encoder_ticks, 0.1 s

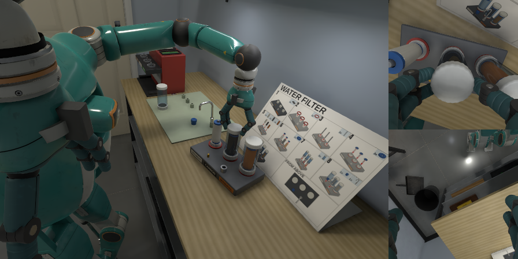R joints 102 109 -51 132 129 -104 -35, 260 -320 350, 0 0 -100, 0 100 0, 126, tips 0 -75 146, 12 74 147, -12 74 147. L joints 99 53 -78 85 -83 86 11, 533 152 164, 0 -1 -100, 74 -67 1, 44, tips 0 31 145, 12 -31 146, -12 -29 146. Torso joints 466. Base. Camera 398 -477 571, -1 83 -56, 100 4 5
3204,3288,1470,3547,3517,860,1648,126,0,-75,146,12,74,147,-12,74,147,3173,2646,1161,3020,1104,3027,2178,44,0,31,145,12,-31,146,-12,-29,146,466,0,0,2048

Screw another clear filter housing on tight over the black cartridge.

3204,3285,1470,3547,3516,860,1650,126,0,-75,146,12,74,147,-12,74,147,3173,2649,1158,3020,1102,3026,1854,29,0,7,137,12,-11,142,-12,-11,142,467,0,0,2048
